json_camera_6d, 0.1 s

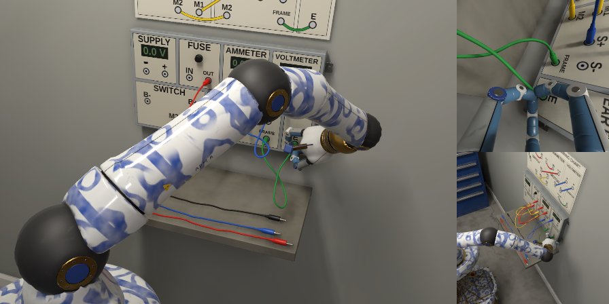R 165 -1 1090, -41 16 90, 28 -92 29, 0, tips 0 -2 133, 11 4 132, -9 4 132. Base. Camera 1456, 5 -88 -47
{"arm": {"position": [0.165, -0.001, 1.090], "rotation": [-0.869, -0.365, -0.333, 0.276, -0.918, 0.286], "gripper": 0.000, "thumb": [0.000, -0.002, 0.133], "index": [0.011, 0.004, 0.132], "middle": [-0.009, 0.004, 0.132]}, "base": [0.000, 0.000, 0.000]}

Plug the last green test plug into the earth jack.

{"arm": {"position": [0.164, -0.003, 1.094], "rotation": [-0.869, -0.365, -0.333, 0.276, -0.918, 0.284], "gripper": 0.000, "thumb": [0.000, 0.006, 0.128], "index": [0.002, 0.001, 0.126], "middle": [-0.002, 0.001, 0.126]}, "base": [0.000, 0.000, 0.000]}
